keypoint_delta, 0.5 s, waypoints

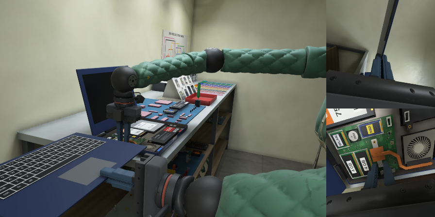R -121 311 812, 0 100 0, 93 0 -37, 15. L -99 254 456, -93 0 37, 0 -100 0, 3. Base. Camera 343, 1 23 97, 100 -6 0

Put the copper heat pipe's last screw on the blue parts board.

R500506499514500495487501506 L500501500500501499500492500 B500500500
